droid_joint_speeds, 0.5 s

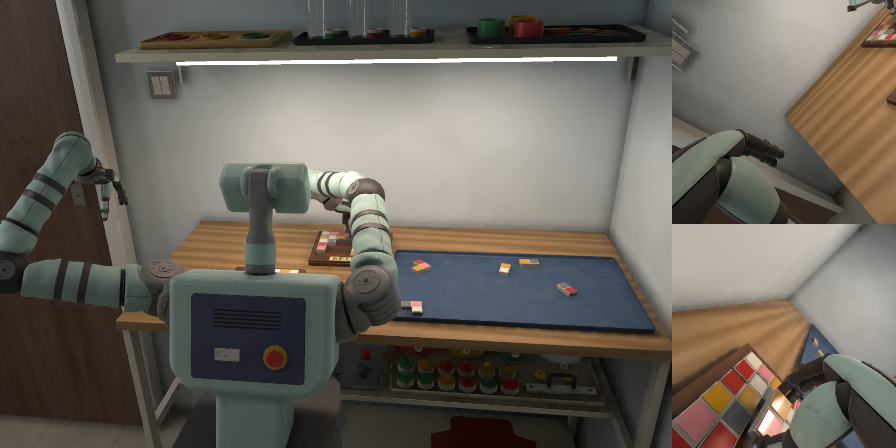R joints 135 26 -119 54 -130 135 -100, 664 -142 890, 0 -18 -98, 2 -98 18, 45, tips 13 11 105, 17 69 105, 3 69 105. L joints 115 139 -45 117 159 -115 57, 333 420 1092, 0 0 -100, -100 0 0, 81, tips 13 10 103, 18 -89 104, 3 -90 105. Torso joints 85. Base. Camera -912 -331 1643, 90 15 -41, 15 -99 -3

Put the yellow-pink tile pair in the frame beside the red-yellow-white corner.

[-0.04, -0.05, -0.04, -0.10, 0.04, 0.03, -0.10, 0.62, 0.000, 0.000, 0.000, 0.000, 0.000, 0.000, 0.000, 0.000, 0.000, 0.00, 0.00, 0.00, 0.00, 0.00, 0.00, 0.00, 0.00, 0.000, 0.000, 0.000, 0.000, 0.000, 0.000, 0.000, 0.000, 0.000, 0.000, 0.000, 0.000, 0.000]
